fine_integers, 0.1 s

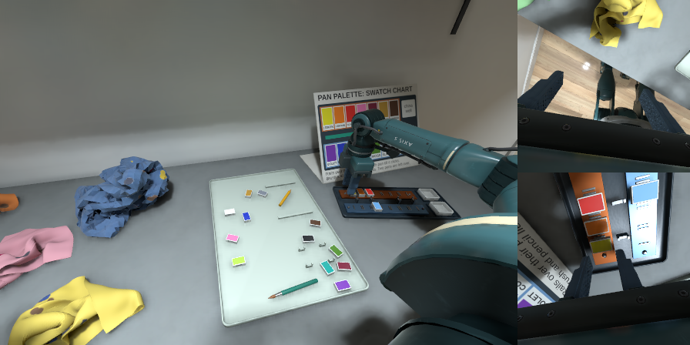R 425 -551 41, -1 0 -100, -86 50 0, 35. L 283 210 283, 0 0 -100, 0 -100 0, 110. Base. Head -30 36. Camera 105 -44 479, 70 -40 -59, -50 -87 0
42502,-55053,4148,15614,-27168,9,3477,28322,20984,28342,31413,27,22,11000,0,0,0,-5230,6290

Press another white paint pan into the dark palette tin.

44649,-51326,5248,17698,-25860,19,3477,28345,20998,28319,31411,28,16,11000,-3,1,0,-5227,6290
